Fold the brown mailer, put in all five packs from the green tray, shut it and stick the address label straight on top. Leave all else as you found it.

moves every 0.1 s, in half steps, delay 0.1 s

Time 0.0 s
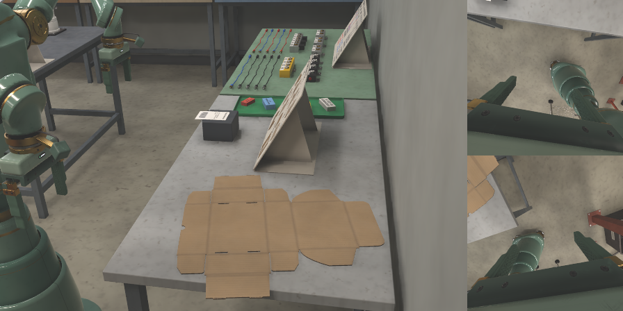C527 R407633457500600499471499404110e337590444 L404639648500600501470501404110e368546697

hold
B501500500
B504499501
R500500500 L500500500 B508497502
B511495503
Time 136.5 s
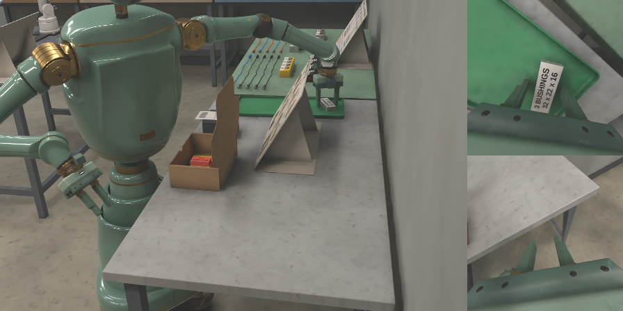C527 R406694551560574469453501412036e304651590 L587702749500600500598500519058e521617744

hold
hold
hold
L500480500
L500460500
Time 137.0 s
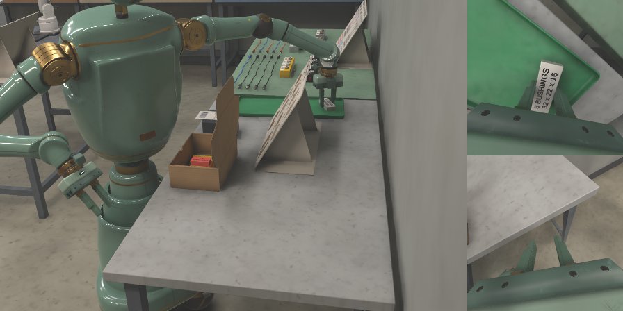C527 R406694551560574469453501412036e304651590 L587702749500600500598500519034e521617744

L499440502
L497430501
L498436499
L498452499
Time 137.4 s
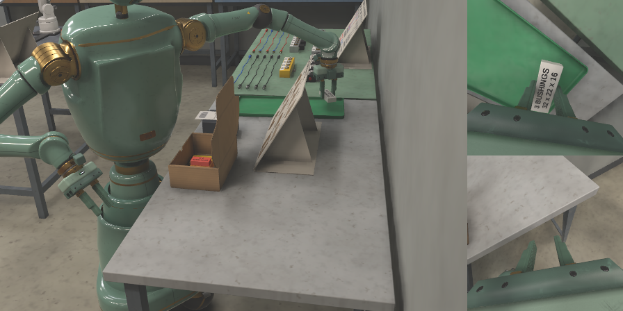C527 R406694551560574469453501412036e304651590 L587692750500600500598500519034e521607745

L500476500
hold
hold
R500498500
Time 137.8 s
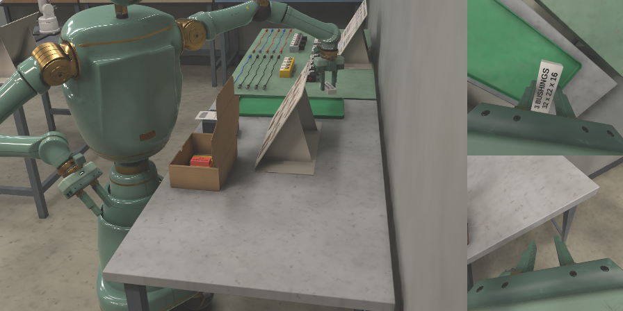C527 R406694551560574469453501412036e304651590 L587684749500600500598500519034e520602745

R500492500e499488493 L500492500
R500480500e496470491 L500480500e495486504
R499468502e496458491 L499468502e494476508
R497460501e496450491 L496460503e492472511
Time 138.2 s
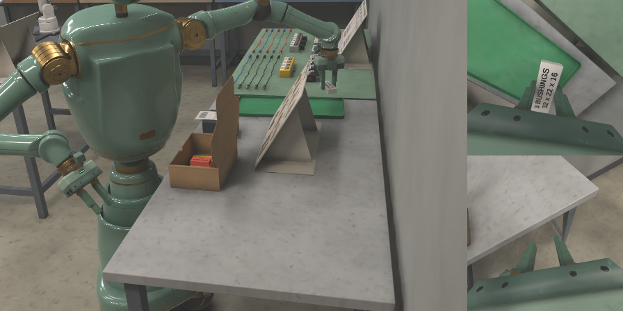C527 R407692551560574469453501412036e304648589 L587682749500600500598500519034e520601745

R497452501498500499500e497444489 L497452501e492466511
R500446500e495440488 L500444500e493462510
R500448500e498444490 L500448500e493464510
R500454500e498450495 L500454500e494468508
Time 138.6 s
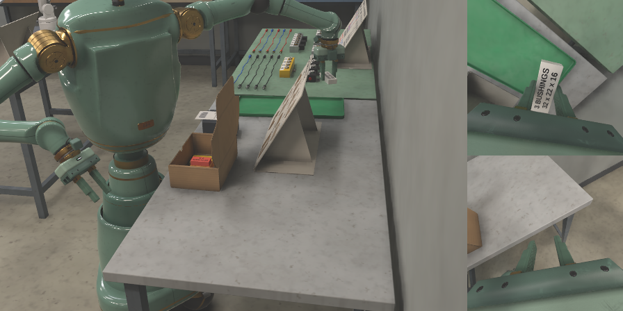C527 R406683551560573468453501412036e303636587 L587674750500600500598500519034e518594747

R500458500e499456497 L500458500e494472508
R500460500e500458500 L500460500e494474508
R499458502e498454499 L500458500e494470508
R500454500e499452497 L499454502501500498500e494468508
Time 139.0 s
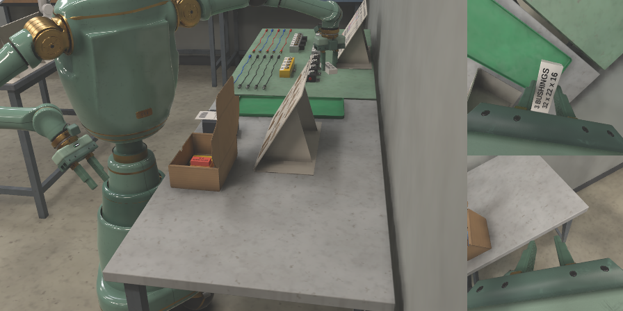C527 R406672551560573468453501412036e303626586 L587663749500600500598500519034e517588749

R500458500e499454497 L499456502e495470506
R500458500e500456500 L500456500e498472504
R499458502e500454500 L500458500e498474504
R499458502e500454500 L500458500e496474503
